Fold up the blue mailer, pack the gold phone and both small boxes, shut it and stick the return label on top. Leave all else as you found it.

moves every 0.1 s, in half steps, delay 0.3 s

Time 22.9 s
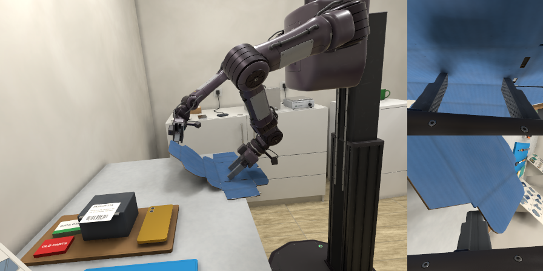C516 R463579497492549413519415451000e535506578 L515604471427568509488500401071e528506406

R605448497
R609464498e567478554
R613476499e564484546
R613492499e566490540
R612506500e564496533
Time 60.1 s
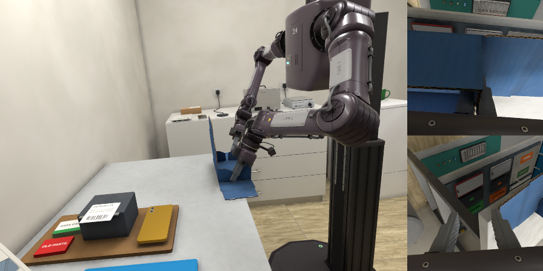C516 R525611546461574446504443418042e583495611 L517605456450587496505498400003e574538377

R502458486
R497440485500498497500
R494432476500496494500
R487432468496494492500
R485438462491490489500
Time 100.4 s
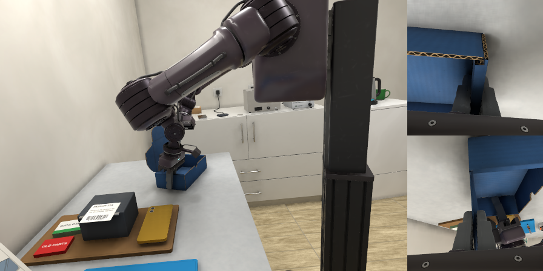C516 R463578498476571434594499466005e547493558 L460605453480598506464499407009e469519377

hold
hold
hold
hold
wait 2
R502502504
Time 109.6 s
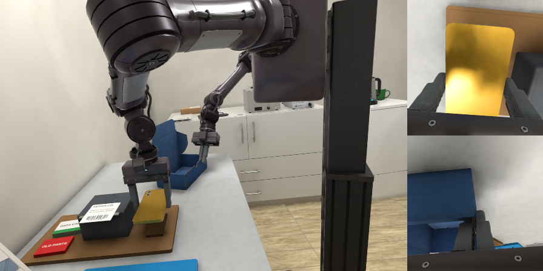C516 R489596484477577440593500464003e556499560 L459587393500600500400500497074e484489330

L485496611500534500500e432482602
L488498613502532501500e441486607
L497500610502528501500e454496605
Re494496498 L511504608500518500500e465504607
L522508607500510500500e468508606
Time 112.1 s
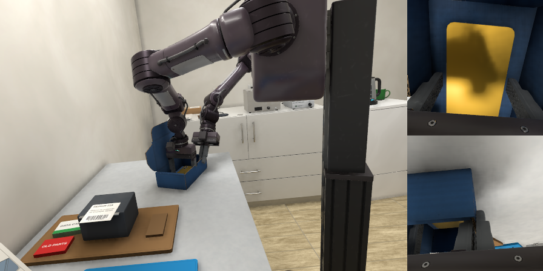C516 R489596485477577440593500464003e556498560 L470606477500600500407500536084e468502411

hold
L500498494
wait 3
L501482498
L501462498
L501434498
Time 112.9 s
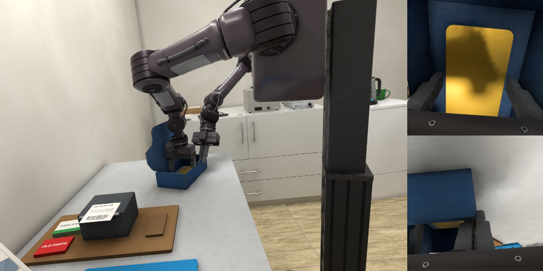C516 R489596485477577440593500464003e556498560 L470606476500600500407500536084e468502411

L501414496
L495422481500496500500
L491442461500492500500e484452463
L481462432500488500500e481458442
L474472407498484499500e483470415
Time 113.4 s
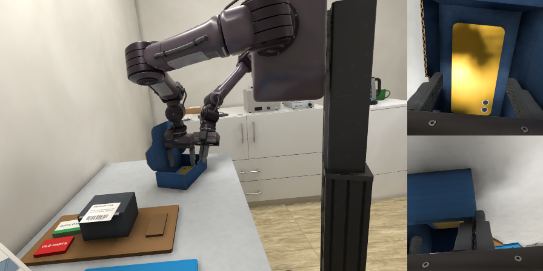C516 R489596485477577440593500464003e556498560 L470593476500600500407500536084e465496408

L470478393500482497500
L470476393500482500500
Re497502500 L470478393500480500500e503468406
L466478398500482500500e511460410
L452484405500484500500e516478416
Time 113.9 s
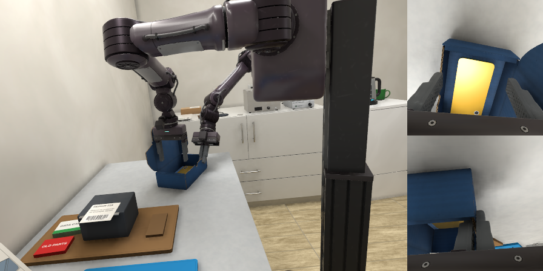C516 R489596485477577440593500464003e556498560 L464582457500600501403500524084e461486388

L437490410498486499500e517492430
L426496417498490499500e516496443
L422498422500492500500e516498453
L423498424500492500500e514496465
L423498424499490502500
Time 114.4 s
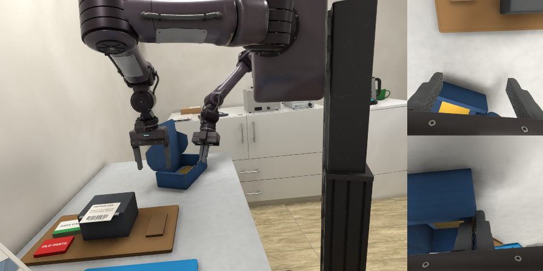C516 R489596485477577440593500464003e556498560 L452577430500600501400500508084e464480363

L420498425499490502500
L420498425500492500500
L423498424500492500500
L421498423499490502500
L421498426499490502500e491502516
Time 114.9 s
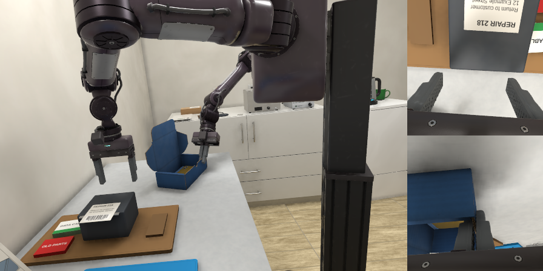C516 R489596484477577440593500464003e556499560 L430577409500600500400500499084e468480352

L423498427499492502500
L426504430499492502500
L435518435500492500500
L456546455
L480570480500498503500
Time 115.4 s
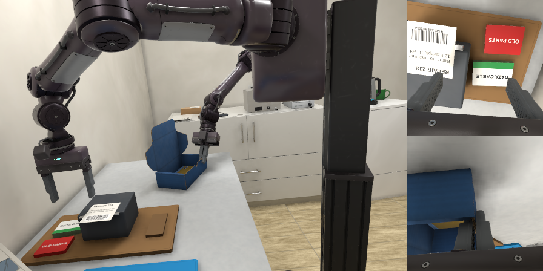C516 R489596484477577440593500464003e556498560 L409577391501600500400501492084e467480354

L495566493
L501546498
L504520501
L504504501
hold
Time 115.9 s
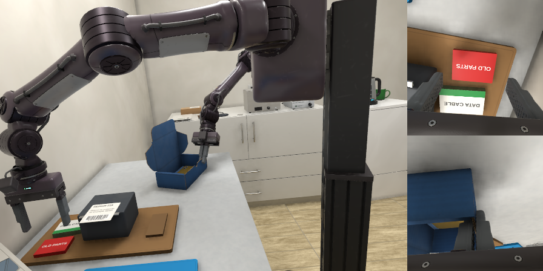C516 R489596484477577440593500464003e556498560 L396590378501600501401501487084e464490363

hold
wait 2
L504498501
L506498502
hold
hold
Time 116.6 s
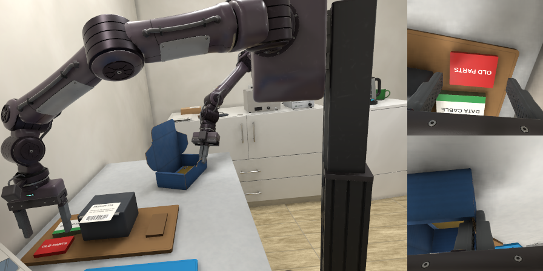C516 R489596484477577440593500464003e556498560 L396593379500600501401500487084e464492364

hold
L504514501
L504530501498502499500
L504536501
L504534501
L504532501
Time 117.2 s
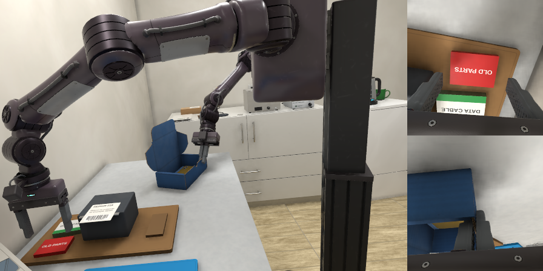C516 R489596484477577440593500464003e556498560 L397594379500600501401500487084e464492364

L504526501
L504514501
hold
hold
L504498498500500500477
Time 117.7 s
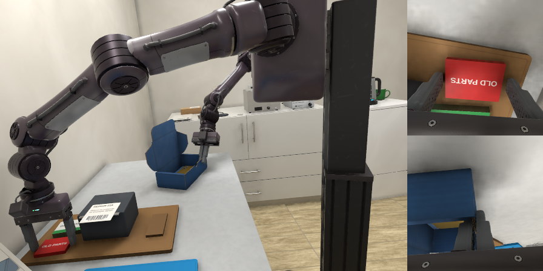C516 R489596484477577440593500464003e556498560 L397604379501600500401501488084e463499370

hold
hold
hold
hold
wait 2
L506490500
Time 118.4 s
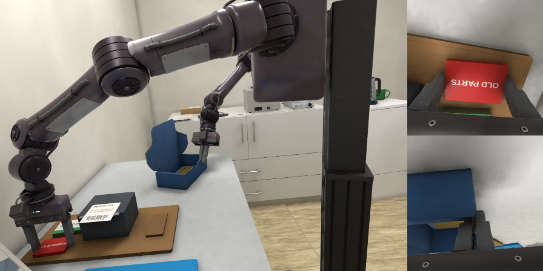C516 R489596484477577440593500464003e556498560 L397604379500600500401500488075e463499370

L506478500
L503464500
L504458498
L506472500
hold
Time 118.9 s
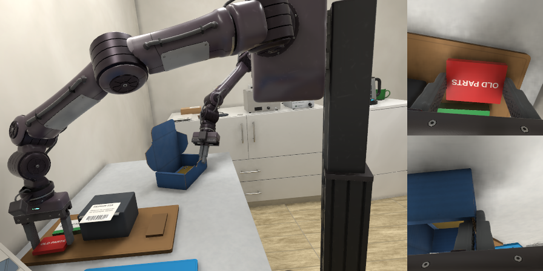C516 R489596484477577440593500464003e556498560 L397601379500600500401500488072e463498368

L504498501
hold
L503494500
L503480500
L504460501
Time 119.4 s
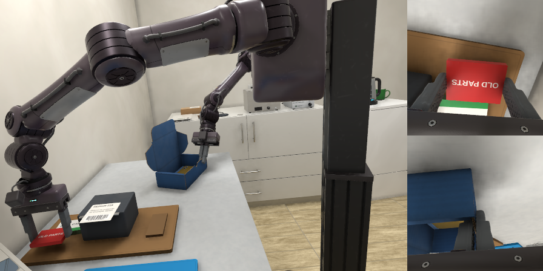C516 R489596484477577440593500464003e556498560 L397597379501600500401501488072e464494366

L506432502
L513414506500496500500
L530428520500484500500e509456468
L549458538500474500500
L562482550501468498500
